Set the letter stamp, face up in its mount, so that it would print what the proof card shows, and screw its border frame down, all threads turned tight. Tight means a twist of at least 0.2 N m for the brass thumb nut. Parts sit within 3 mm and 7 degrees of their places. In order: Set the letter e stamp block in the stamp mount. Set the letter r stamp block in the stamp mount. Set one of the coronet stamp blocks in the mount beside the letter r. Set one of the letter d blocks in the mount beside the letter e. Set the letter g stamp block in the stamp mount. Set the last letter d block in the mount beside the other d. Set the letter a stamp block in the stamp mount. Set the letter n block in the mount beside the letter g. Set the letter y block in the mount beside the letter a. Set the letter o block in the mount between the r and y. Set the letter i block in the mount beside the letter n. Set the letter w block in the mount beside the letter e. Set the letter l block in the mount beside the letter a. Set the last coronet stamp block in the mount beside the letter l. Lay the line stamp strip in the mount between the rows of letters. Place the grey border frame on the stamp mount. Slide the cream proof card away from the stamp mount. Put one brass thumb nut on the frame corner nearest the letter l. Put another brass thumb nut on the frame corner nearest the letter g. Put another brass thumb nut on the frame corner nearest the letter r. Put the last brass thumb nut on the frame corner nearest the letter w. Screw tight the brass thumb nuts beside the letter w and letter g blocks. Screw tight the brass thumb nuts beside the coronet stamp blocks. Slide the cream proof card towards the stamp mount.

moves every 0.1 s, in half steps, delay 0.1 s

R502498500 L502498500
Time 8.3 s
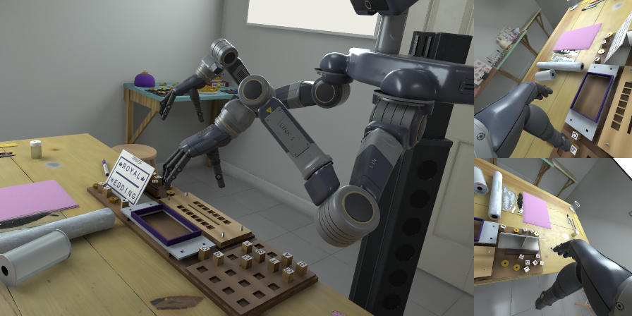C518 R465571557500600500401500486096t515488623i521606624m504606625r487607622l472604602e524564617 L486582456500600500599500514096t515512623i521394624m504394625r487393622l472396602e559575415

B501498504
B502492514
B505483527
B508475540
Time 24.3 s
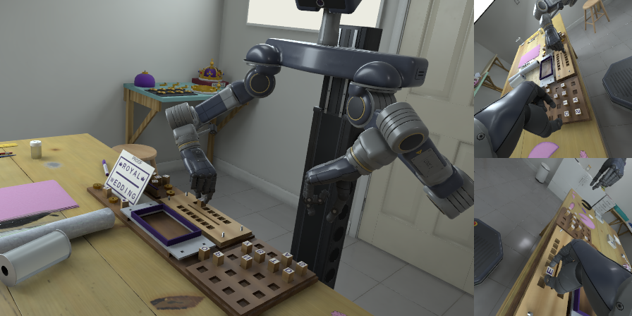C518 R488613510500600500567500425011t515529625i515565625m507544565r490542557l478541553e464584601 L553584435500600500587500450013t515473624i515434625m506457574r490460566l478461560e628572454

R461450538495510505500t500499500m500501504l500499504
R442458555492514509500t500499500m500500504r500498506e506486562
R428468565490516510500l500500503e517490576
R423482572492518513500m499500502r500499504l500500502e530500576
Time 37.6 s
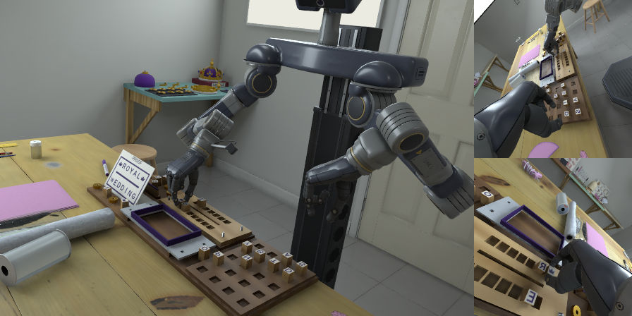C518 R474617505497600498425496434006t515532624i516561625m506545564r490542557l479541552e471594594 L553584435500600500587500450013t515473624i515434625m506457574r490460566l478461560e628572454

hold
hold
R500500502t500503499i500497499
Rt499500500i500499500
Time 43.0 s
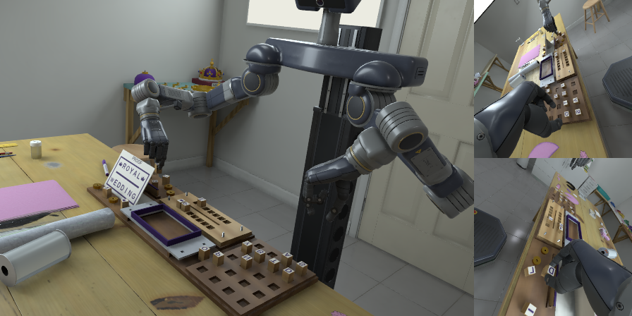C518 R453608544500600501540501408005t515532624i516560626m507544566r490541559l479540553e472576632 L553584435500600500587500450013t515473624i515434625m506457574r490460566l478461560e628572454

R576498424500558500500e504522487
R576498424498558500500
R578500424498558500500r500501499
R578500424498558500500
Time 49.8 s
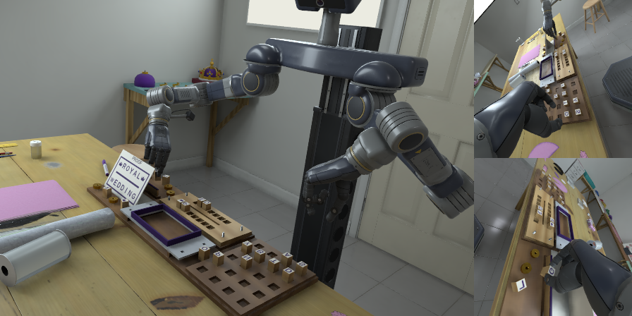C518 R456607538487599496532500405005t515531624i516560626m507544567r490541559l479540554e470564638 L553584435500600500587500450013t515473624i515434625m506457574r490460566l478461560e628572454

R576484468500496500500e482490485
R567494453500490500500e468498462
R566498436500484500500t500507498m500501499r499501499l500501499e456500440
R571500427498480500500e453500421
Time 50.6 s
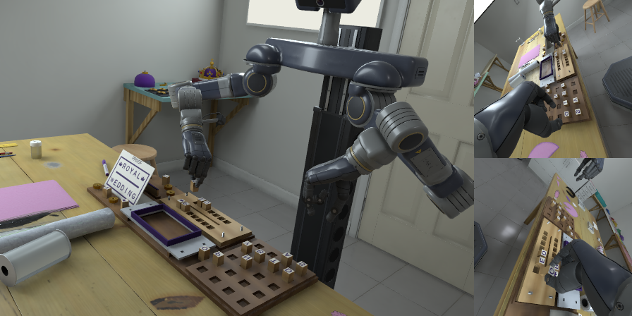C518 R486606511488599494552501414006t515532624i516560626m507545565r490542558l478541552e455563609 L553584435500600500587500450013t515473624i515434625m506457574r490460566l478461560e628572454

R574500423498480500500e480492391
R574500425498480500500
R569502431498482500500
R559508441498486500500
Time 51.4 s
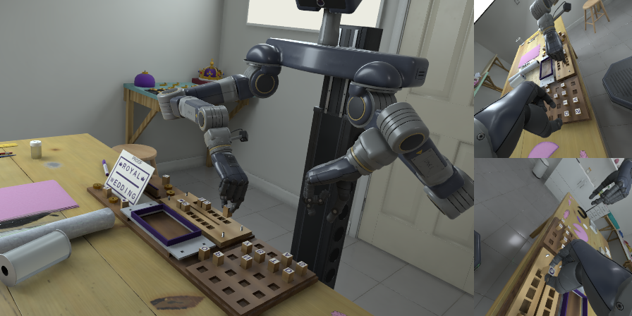C518 R507612489490599491567500426006t515532624i516560626m507545565r490542558l478541552e455566579 L553584435500600500587500450013t515473624i515434625m506457574r490460566l478461560e628572454

R502512502
R500504502
hold
hold
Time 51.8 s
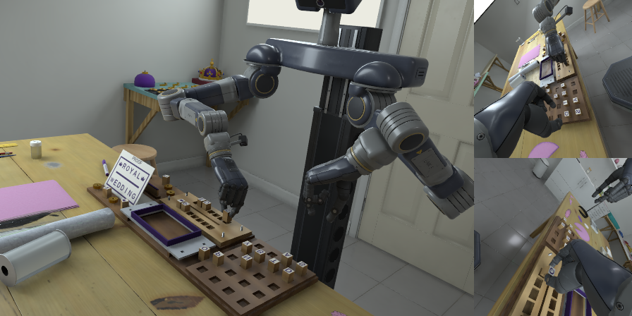C518 R507614489490599490567500426006t515532624i516560626m507545565r490542558l478541552e455566579 L553584435500600500587500450013t515473624i515434625m506457574r490460566l478461560e628572454

hold
hold
R500498502
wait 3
R499502504498502498500
R499506504494504497500
R501508504496504497500
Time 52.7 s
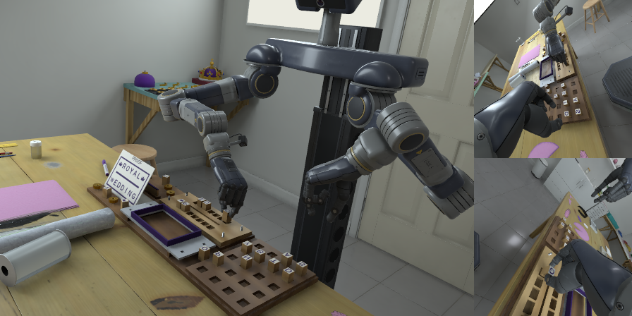C518 R507614489491599489566498425006t515532624i516560626m507545565r490542558l478541552e455567581 L553584435500600500587500450013t515473624i515434625m506457574r490460566l478461560e628572454

R501510504
R500510502
R500508502t502507498
R500506502
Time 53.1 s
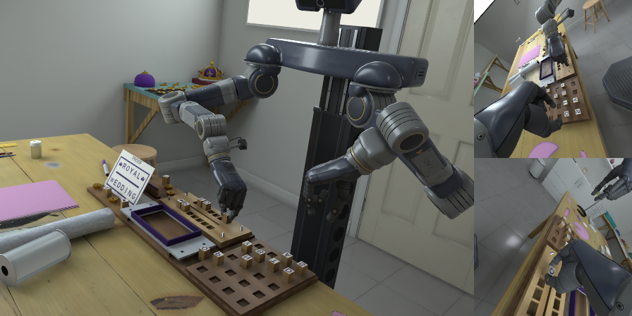C518 R507617489491599489565497424006t515532624i516560626m507545565r490542558l478541552e455569581 L553584435500600500587500450013t515473624i515434625m506457574r490460566l478461560e628572454

R500504502
hold
hold
hold
R502500502t500503499i500496499 L495506503500484500500
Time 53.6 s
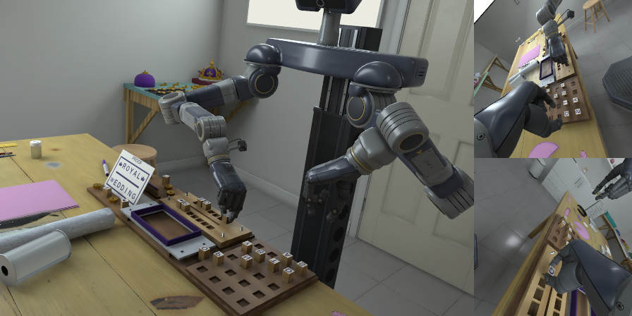C518 R507617489491599489565497424006t516532624i516560626m507545565r490542558l478541552e455569581 L553584435500600500587500450013t515473624i515434625m506457574r490460566l478461560e628572454

Rt499500500i500499500 L489518502500464500500
Rt500499500i500502500 L482534501498438500500
R500496502t500498500i500503500 L475546502498418500500e520546546
R500486502t501496500i500504500 L471554503500410500500e516550549
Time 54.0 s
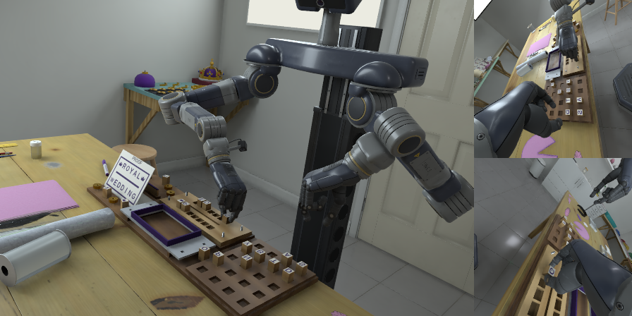C518 R507617489491599489565497424008t515530624i516562626m507545565r490542558l478541552e455569581 L549591435501600500600499491013t515473624i515434625m506457574r490460566l478461560e631580461

R499474504 L471556503500408502500e502552545
R492456513500506500500t500499500i500503500m500499503r500499502l500500502 L471556501498410502500e487552538
R479440525500512498500t499500500i499502500m500498504r500499505l501497503 L473556502498416500500
R462434542500520498500m500498505r500499504l501498504 L481554503498440500500
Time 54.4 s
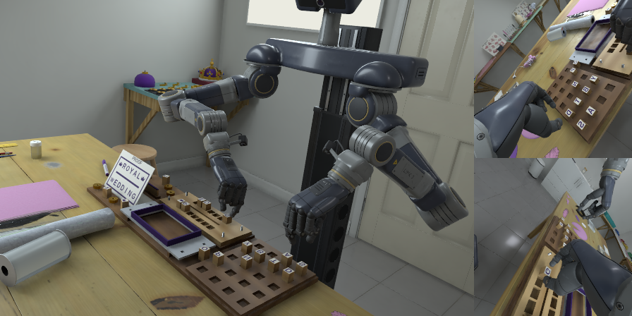C518 R505610491491599489563497422012t516527624i516566626m507544566r490541559l478541553e454565584 L544602435500600501588500548013t515473624i515434625m506457574r490460566l478461560e629591470

R450438556502528498500m500498504r500500504l500499502 L489550502498466500500
R442444563502534498500m500500502l500500502e491468578 L495538503498484500500
R440450565503536496500m500500502r500500502l500500502 L499524504
R438454566503534496500r500500502 L502510502
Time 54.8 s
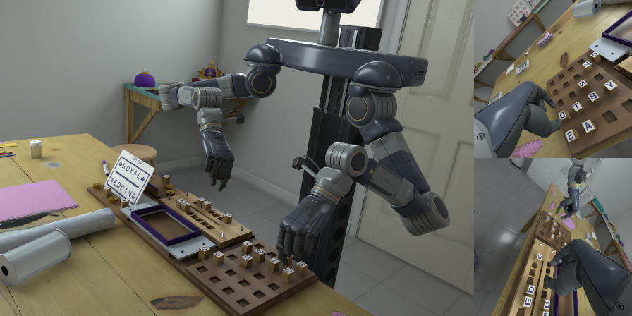C518 R494597503491599492544497410012t515527624i515567626m507542571r490541564l478539557e452559600 L541612435500600500574500568013t515473624i515434625m506457574r490460566l478461560e627597475

R438454568505534497500m499500502l501500502
R436456568505536497500e514474582
R436462568503538496500m500501502r500499501e522478583
R435472572503538496500l500500501e532490585
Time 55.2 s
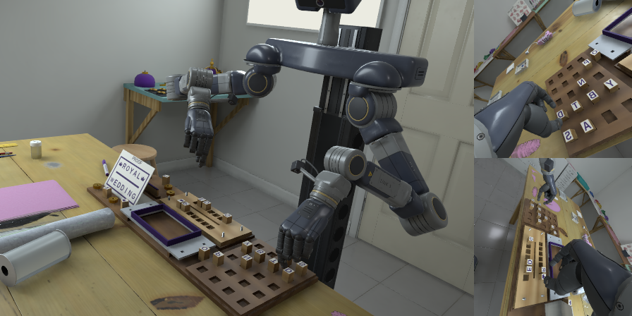C518 R480587518492600496519498402012t515527624i515567626m506542572r490541565l479539559e456555619 L541613435500600500574500567013t515473624i515434625m506457574r490460566l478461560e627597475

R433480574503538496500m500501501e539496582
R430490575501538496500m500501501e546500575
R430496575501540496500e550506574
R430500575501540496500e552506564
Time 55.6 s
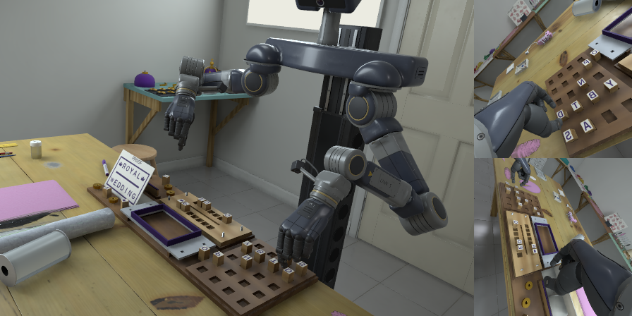C518 R465584534495600499489498401012t515527624i515567626m507543574r490540566l478539560e466555637 L541613435500600500574500567013t515473624i515434625m506457574r490460566l478461560e627597475

R431500573500538498500
R431500573501538496500
R430498575501540496500
R433498574500538498500e539498531
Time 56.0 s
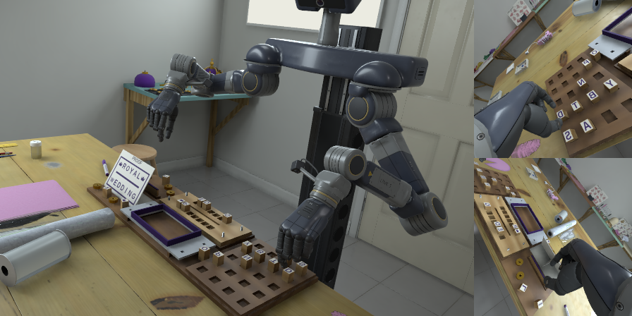C518 R449584550498600500460499408013t515527624i515567626m507543574r490540566l478539560e477558648 L541612435500600500574500567013t515473624i515434625m506457574r490460566l478461560e627597475

R440498567500534498500e534494528
R457500549500526498500e522498516
R473500530500518498500e510496510
R487498514e503496505
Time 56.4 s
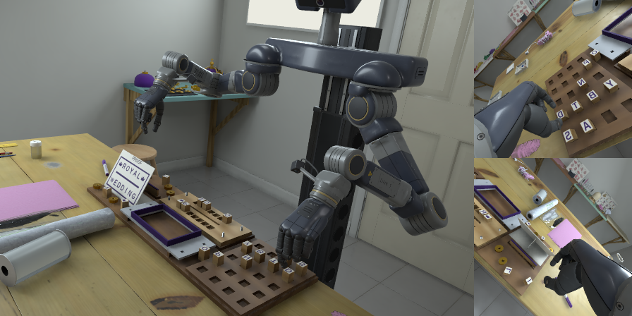C518 R438584563500600500440500420013t515527624i515567626m507543574r490540566l478539560e483557652 L541612435500600500574500567013t515473624i515434625m506457574r490460566l478461560e627597475

hold
hold
hold
hold
hold
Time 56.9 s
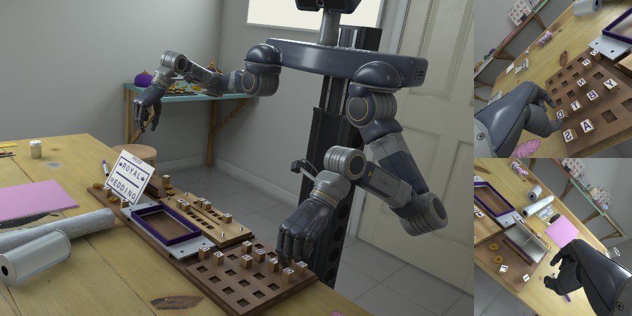C518 R437584564500600500439500421013t515527624i515567626m507543574r490540566l478539560e483557652 L541612435500600500574500567013t515473624i515434625m506457574r490460566l478461560e627597475

R504500499 L502500500
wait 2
L502500500
hold
L502502500
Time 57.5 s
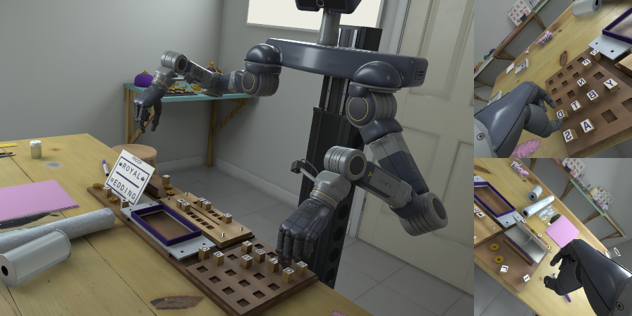C518 R437584563500600500439500421013t515527624i515567626m507543574r490540566l478539560e483557652 L541613435500600500574500567013t515473624i515434625m506457574r490460566l478461560e627597475

L500508500
L500516500
L502522500500502500500
L502524500t500495500i500502500
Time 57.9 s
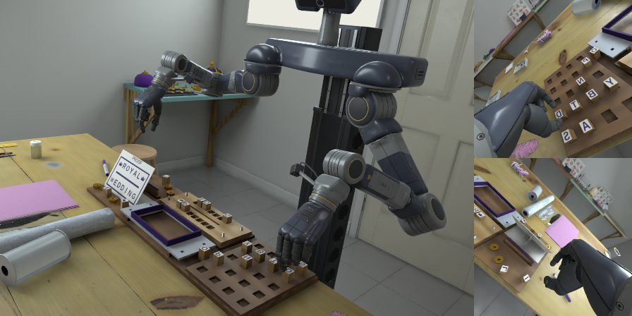C518 R437584563500600500439500421013t515527624i515567626m507543574r490540566l478539560e483557652 L541616435500600500574500567013t515473624i515434625m506457574r490460566l478461560e627598478

L502520500i500503500
L500514502t500495500
Lt500496500i500503500
Li500503500
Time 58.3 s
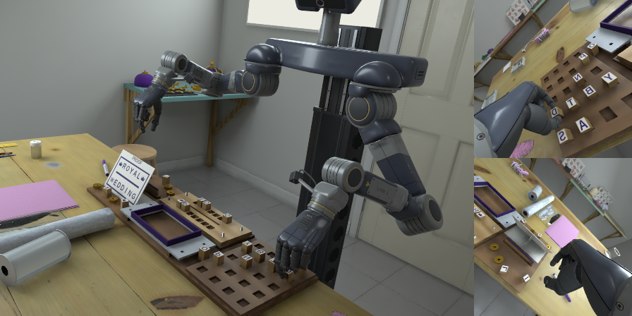C518 R437584563500600500439500421013t515527624i515567626m507543574r490540566l478539560e483557652 L541619435500600500574500567007t515468624i516436625m506457574r490460566l478461560e627600480

Lt500501500i500504500
L502498500t500497499i500502499
L502486500t500492497i500505498m500500497r500500497l501500497e504490489
L502472500e503484480
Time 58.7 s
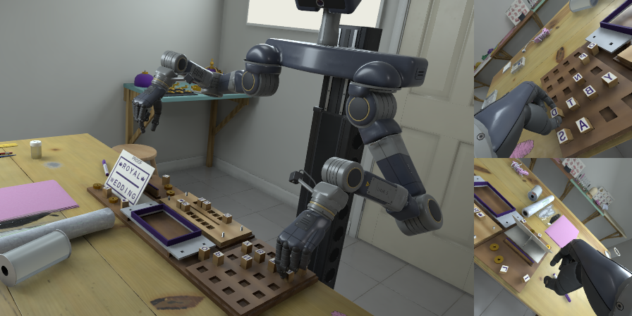C518 R437584563500600500439500421013t515527624i515567626m507543574r490540566l478539560e483557652 L541618435500600500574500567006t515468624i515438625m506457574r490460565l478461559e627599479

L502460502i501505499m500500497r500500497e498484473
L497454508t501494499i501506499m500500497r500500497l501500498e495484469
R502498500 L485460526m500500497l500500498e487486469
L472470546i501507498m500500497r500500497l500500498e476492474
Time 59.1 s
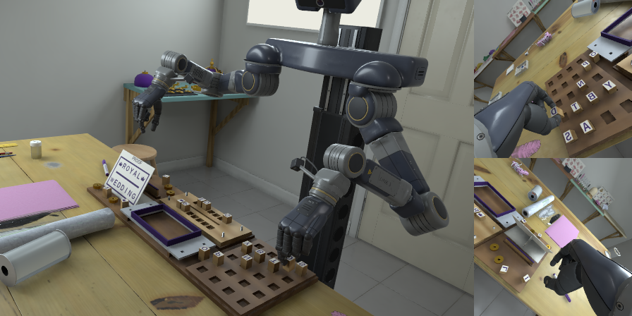C518 R437584563500600500439500421013t515527624i515567626m507543574r490540566l478539560e483557652 L540609437500600500574500567005t515467624i516437625m507456569r490460561l479461556e626595473

L457484564m500500497l500500498e463502477
L448494578e451506477
L445498584m500500497r500499498l500499498e443508478
L445498584e435506479
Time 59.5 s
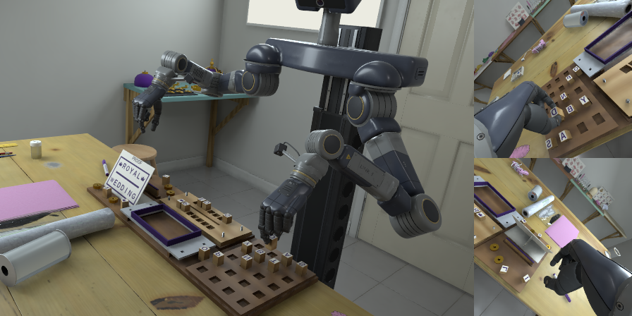C518 R437584563500600500439500421013t515527624i515567626m507543574r490540566l478539560e483557652 L529607453500600500574500567005t515467624i516438625m507456566r490460559l479460553e616596468

L445500584e428504480
L445500584m500499499r500498499l500499499e420500480
L445500584e413498485
L445500582e408496490
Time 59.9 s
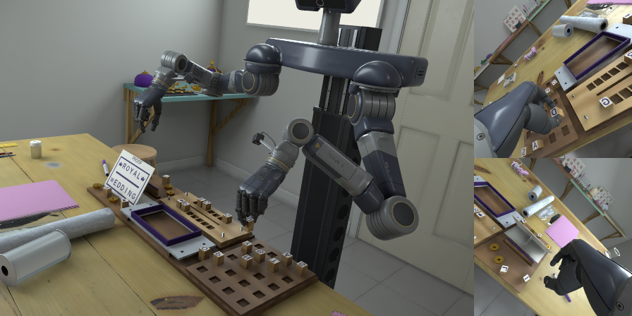C518 R437584563500600500439500421013t515527624i515567626m507543574r490540566l478539560e483557652 L516607471500600500574500567005t515467624i516438625m507456564r490458557l478459552e598596464

L445500582e405494498
L447500584e402492505
L447498584e402490514
L447500582e405488520
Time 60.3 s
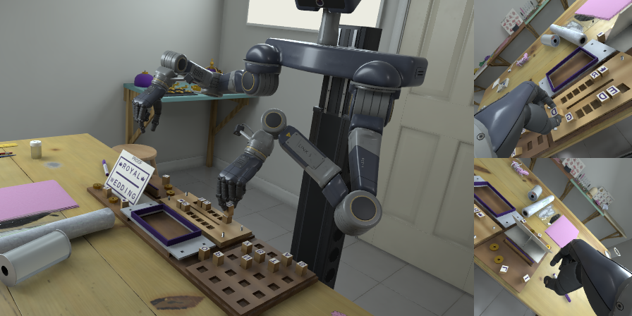C518 R437584563500600500439500421013t515527624i515567626m507543574r490540566l478539560e483557652 L504607489500600500574500567005t515467624i516438625m507455564r490458557l478459552e577595465

L453502571e423488523
L464508555e445492523
L480516531
L496524511
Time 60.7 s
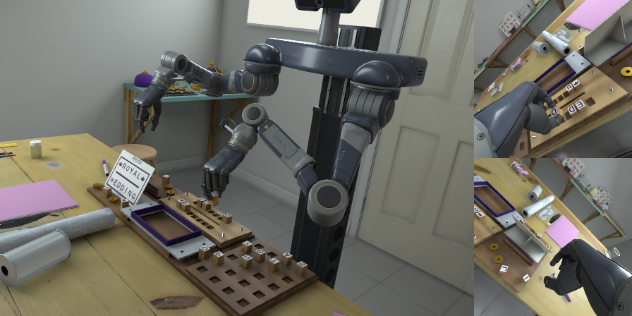C518 R437584564500600500439500421013t515527624i515567626m507543574r490540566l478539560e483557652 L495610501501600499574500567005t515467624i516438625m507455564r490458557l478459552e564593469

L502524502
L502518500
L502510500
hold
